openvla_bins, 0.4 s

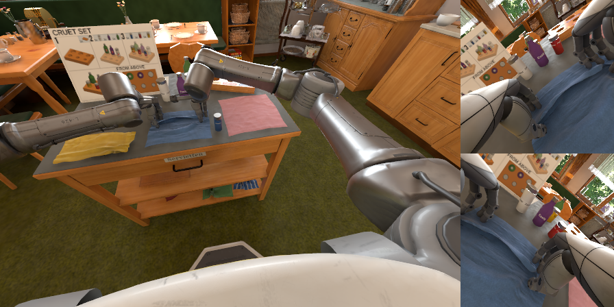R -135 -165 683, 0 62 79, -24 -76 60, 23, tips 15 29 135, 25 76 135, 6 61 135, -11 52 131. L -310 -137 660, 0 62 79, 10 78 -61, 37, tips 15 -29 135, 25 -79 135, 6 -85 135, -11 -56 132. Base. Camera 1254, 0 -62 -79

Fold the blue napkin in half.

128 128 128 128 128 128 42 128 129 128 128 128 128 128 125 128 128 132 128 128 128 128 128 128 128 52 128 125 128 128 127 128 128 128 128 128 129 128 128 128 128
